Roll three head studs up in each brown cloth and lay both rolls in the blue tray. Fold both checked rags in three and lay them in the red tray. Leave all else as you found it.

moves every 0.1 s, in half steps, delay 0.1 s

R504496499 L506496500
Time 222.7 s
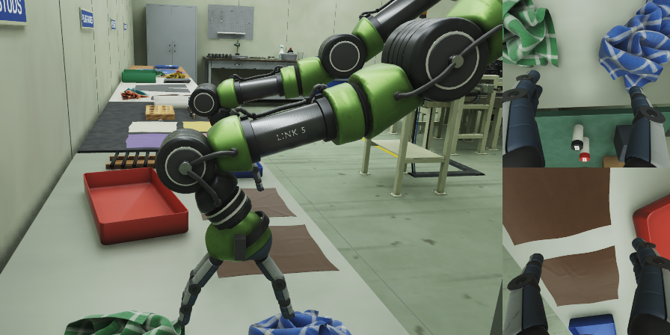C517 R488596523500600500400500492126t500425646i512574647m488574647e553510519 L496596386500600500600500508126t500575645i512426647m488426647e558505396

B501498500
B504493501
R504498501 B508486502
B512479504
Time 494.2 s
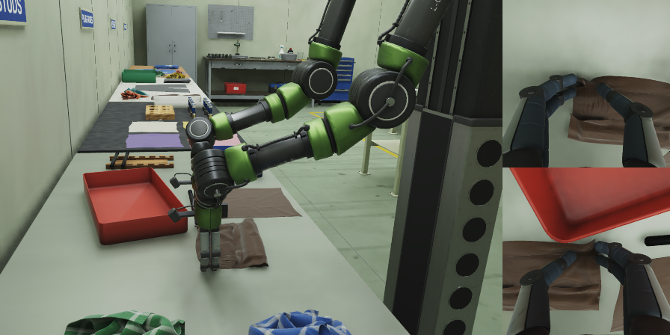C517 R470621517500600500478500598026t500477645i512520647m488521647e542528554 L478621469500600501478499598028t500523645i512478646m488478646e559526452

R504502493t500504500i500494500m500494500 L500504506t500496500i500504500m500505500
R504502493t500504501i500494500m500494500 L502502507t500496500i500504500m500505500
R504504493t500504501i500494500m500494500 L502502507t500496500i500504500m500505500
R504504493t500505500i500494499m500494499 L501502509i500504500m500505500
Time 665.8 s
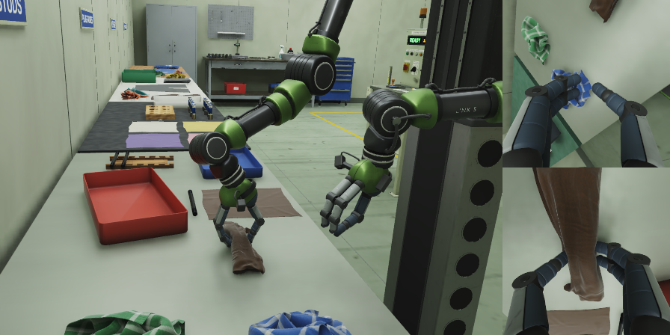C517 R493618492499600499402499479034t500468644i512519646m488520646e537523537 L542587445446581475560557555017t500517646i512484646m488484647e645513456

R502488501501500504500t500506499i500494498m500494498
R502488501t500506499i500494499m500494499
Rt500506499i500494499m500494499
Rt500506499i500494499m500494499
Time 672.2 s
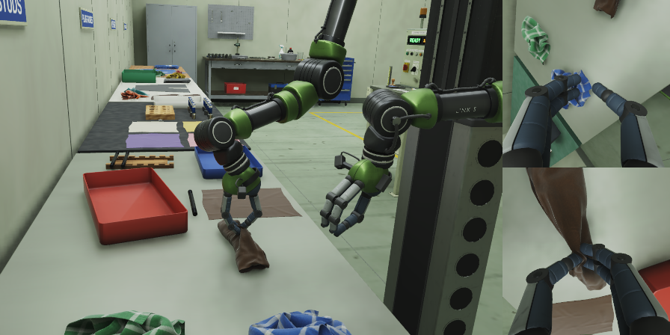C517 R493612492495600499401495487000t500488643i512499645m488499644e543526541 L542587445446581475560557555017t500517646i512484646m488484647e645513456

R502516501
R502510501501500498500
hold
hold
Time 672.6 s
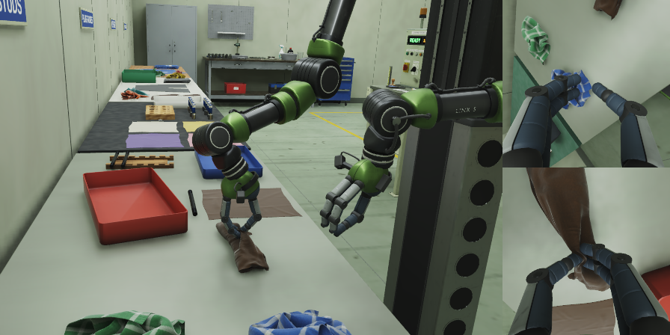C517 R493614492496600499401496487000t500488643i512499645m488499644e541525540 L542587445446581475560557555017t500517646i512484646m488484647e645513456

hold
hold
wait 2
Rt500508497i500497497m500498498
Rt500493501i500516501m500517502
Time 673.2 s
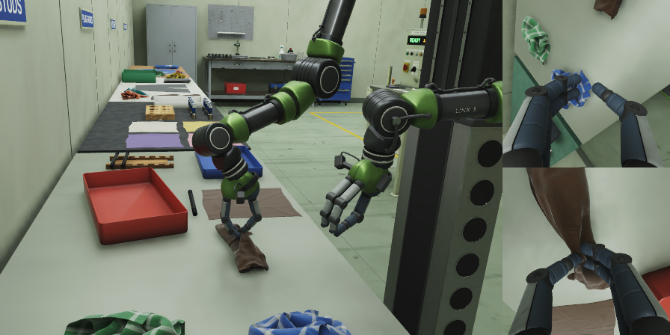C517 R493614492497600499401496487000t500488643i512499645m488499644e540525540 L542587445446581475560557555017t500517646i512484646m488484647e645513456

Rt500482503i500528502m500525502
Rt500479503i500526502m500523502
Rt500486502i500519501m500519501
hold
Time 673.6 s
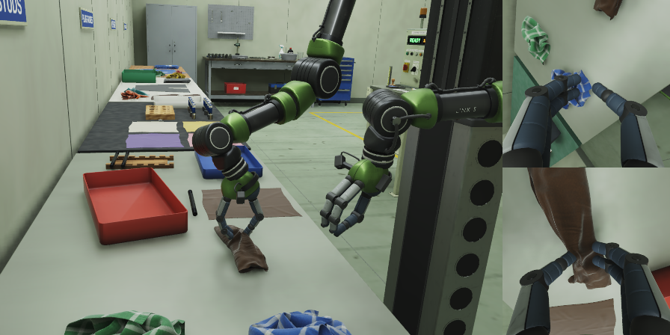C517 R493614492497600499401496487035t500471646i512524647m488522647e541525540 L542587445446581475560557555017t500517646i512484646m488484647e645513456

Rt500499500
hold
hold
hold
hold
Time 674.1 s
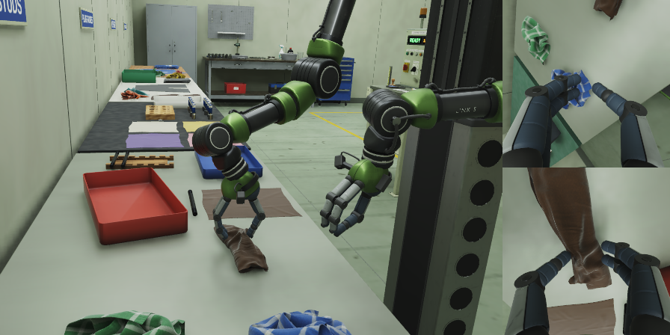C517 R493614492497600499401496487045t500469646i512530647m488531647e541525540 L542587445446581475560557555017t500517646i512484646m488484647e645513456

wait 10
R500496500498500506500
R502490501498498512500
R502482501497496522500
R501474503496494530500
R503470503494494536500
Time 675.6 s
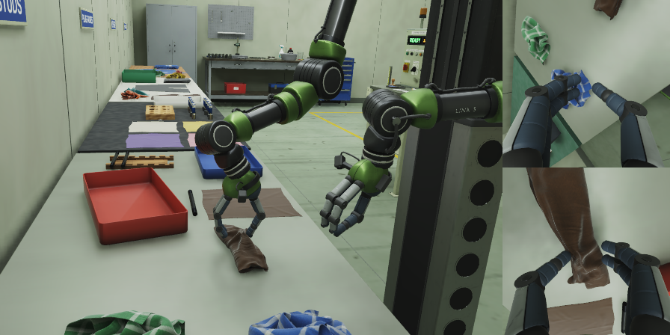C517 R493613492490599498402490486045t500469646i512530647m488531647e546527543 L542587445446581475560557555017t500517646i512484646m488484647e645513456

R503468503494494538500
R504472501496496532500
R502476501496496526500
hold
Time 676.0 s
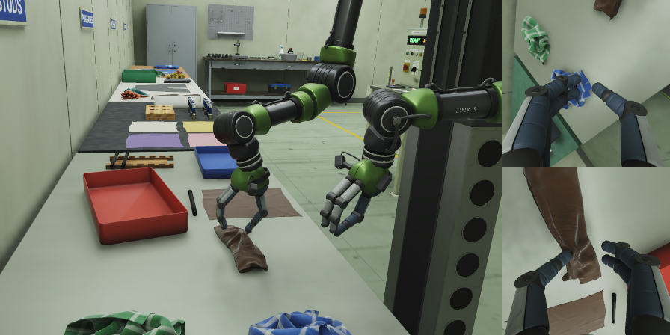C517 R493609492473596495405473484045t500469646i512530647m488531647e553529548 L542587445446581475560557555017t500517646i512484646m488484647e645513456

R502492501
R500496500499500504500
hold
hold
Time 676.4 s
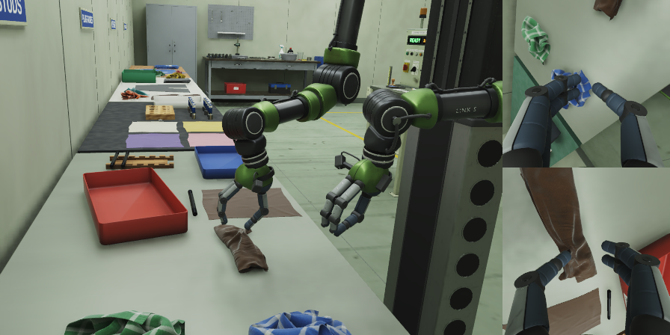C517 R493607492467594494407466483045t500469646i512530647m488531647e556530551 L542587445446581475560557555017t500517646i512484646m488484647e645513456

hold
R503500499500498506500t500505500i500495500m500495500
R505500497498498514500t500513500i500487500m500488500
R507500492494496523500m500487500
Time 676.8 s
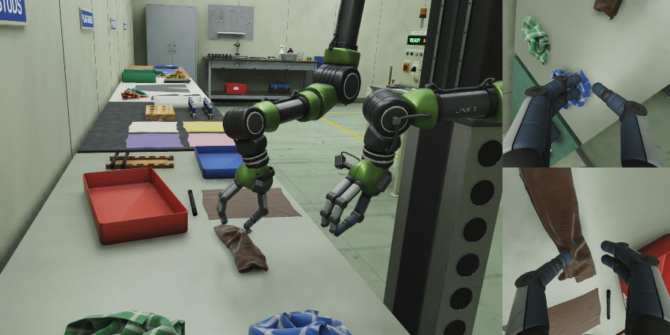C517 R493607492465594494408465483040t500471646i512528647m488528647e556530551 L542587445446581475560557555017t500517646i512484646m488484647e645513456

R508498490492496531500t500503499i500497499m500497499
R506498487493494535500t500510496i500492497m500491497
R508500488492494537500t500504499i500497499m500497499
R506500487491494539500t500511497i500491498m500491498
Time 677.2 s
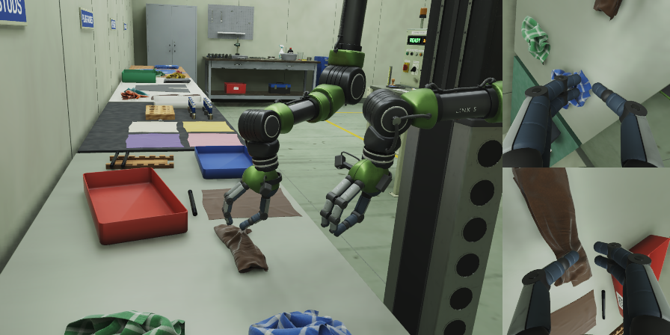C517 R493607490451587490415450482017t500483644i512518645m488517645e561531555 L542587445446581475560557555017t500517646i512484646m488484647e645513456

R506502487491494539500t500515494i500488496m500488496
R504504489491494539500t500497502i500501502m500501502
R503508491491494539500i500505503m500505503
R501514492489494539500m500507503
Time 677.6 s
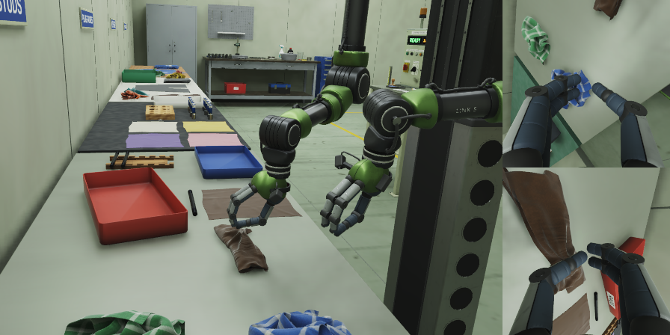C517 R494607488433572484430431483009t500487644i512513646m488513646e567531561 L542587445446581475560557555017t500517646i512484646m488484647e645513456

R501518492489494539500
R500520494491496533500
R501522496493496527500
R501522498
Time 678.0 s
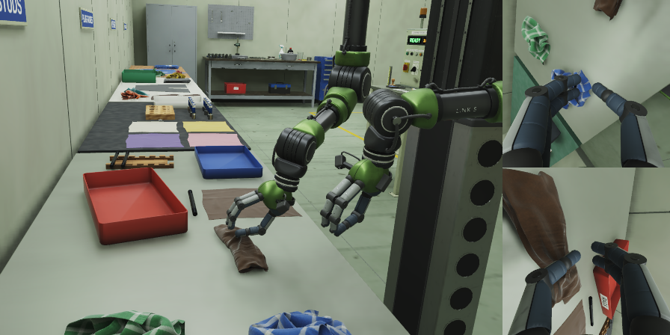C517 R493610486421558479444418485016t500483645i512516647m488516647e568531564 L542587445446581475560557555017t500517646i512484646m488484647e645513456

R502524501497498509500
R502522501
R501518503
hold
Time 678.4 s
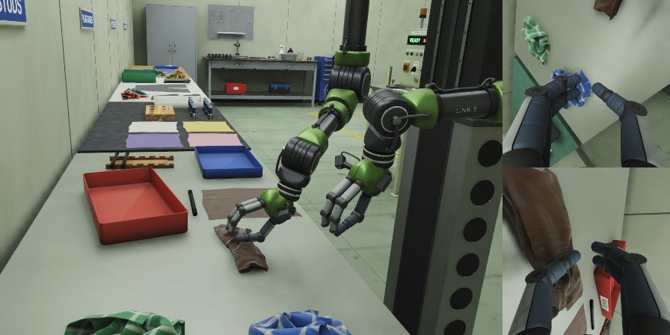C517 R493613486419554478448416485016t500483645i512516647m488516647e568531564 L542587445446581475560557555017t500517646i512484646m488484647e645513456

R500506500
R500502500
hold
hold
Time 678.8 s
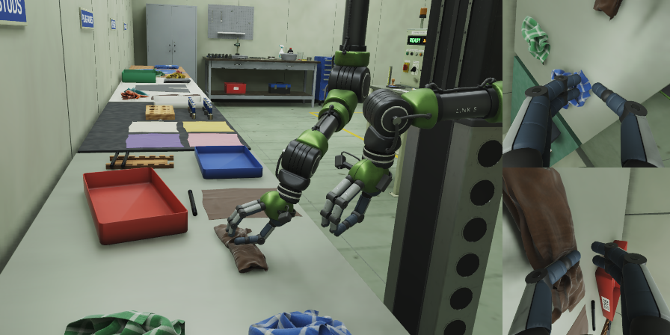C517 R493614486419554478448416485016t500483645i512516647m488516647e568531564 L542587445446581475560557555017t500517646i512484646m488484647e645513456

hold
R500502500
R500504500
R499506502
R499506502
R499506502
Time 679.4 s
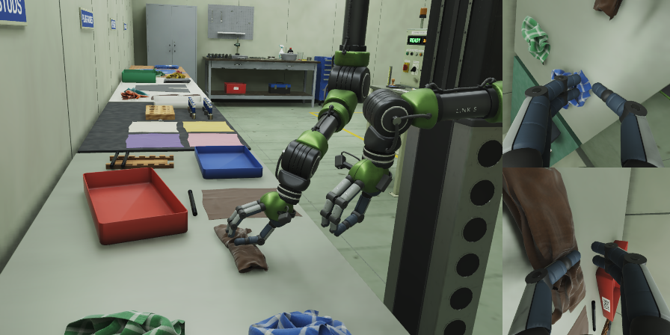C517 R493614486419554478448416485016t500483645i512516647m488516647e567531563 L542587445446581475560557555017t500517646i512484646m488484647e645513456

R502508501
hold
R496504499t500497501
R490502499t500496501
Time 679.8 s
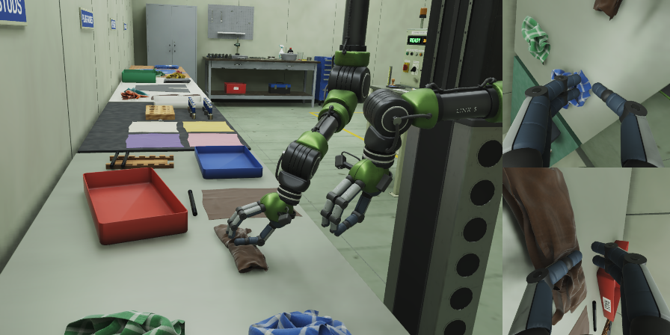C517 R493615486419554478448416485013t500486645i512516647m488516647e567531563 L542587445446581475560557555017t500517646i512484646m488484647e645513456

R484502497t500495502
R480504496t500494502
R478504495
R478504497t500494501
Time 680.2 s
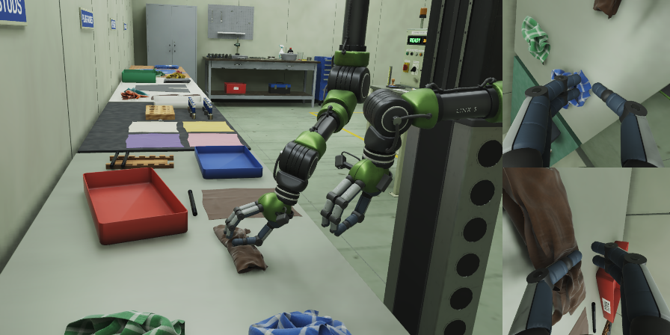C517 R491615486419554478448416485014t500485645i512516647m488516647e566531561 L542587445446581475560558555017t500517646i512484646m488484647e645513456

R478506497
R478504497t500493501
R476504496
R476504496
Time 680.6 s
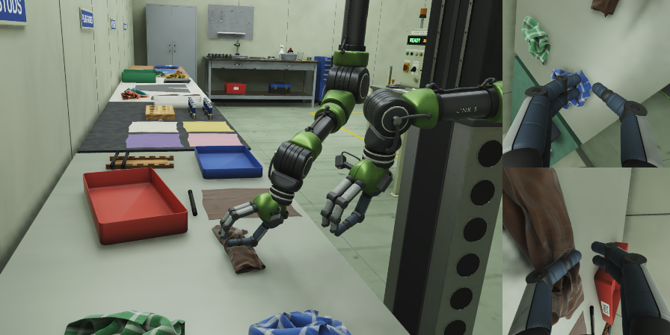C517 R488615485419555478447416485015t500484645i512516647m488516647e565531559 L542587445446580475560558555017t500517646i512484646m488484647e645513456

R476506496t500494502
R478504497
R477504499t500494502
R477504499
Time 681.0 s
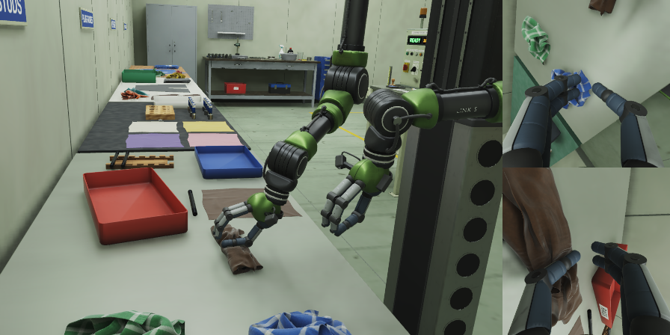C517 R485614484419555478447416485017t500482645i512516647m488516647e564531557 L542587445446581475560558555017t500517646i512484646m488484647e645513456

R478504497
R478504497
R476506496
R476504496t500496501
